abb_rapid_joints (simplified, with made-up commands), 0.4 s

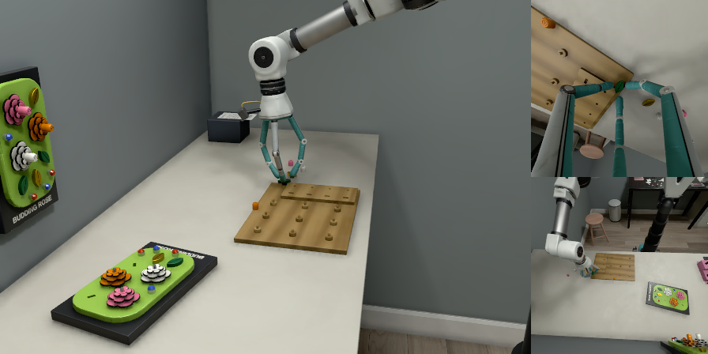R joints 82 60 -112 58 -79 70 -98, 522 -518 819, -13 0 -99, 7 -100 0, 27, tips 0 -20 199, 17 10 200, -17 10 200. Torso joints 425. Base. Camera 243 655 1260, 25 -90 -35, -96 -27 -1
MoveAbsJ [81.6,60.1,-111.5,57.7,-78.6,70.3,-98.0], v10, fine, tool0;
g_MoveTo 26.9;
Set_thumb [0.0,-20.0,199.5];
Set_index [17.0,10.0,199.8];
Set_middle [-17.2,10.1,199.5];
Set_torso [424.6];
Set_base [0.0,0.0,0.0];

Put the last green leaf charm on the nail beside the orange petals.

MoveAbsJ [80.2,59.3,-111.4,56.1,-78.0,69.5,-98.9], v30, fine, tool0;
g_MoveTo 27.2;
Set_thumb [0.0,-19.6,199.3];
Set_index [17.2,10.2,199.8];
Set_middle [-16.9,9.5,199.7];
Set_base [0.1,0.0,0.0];
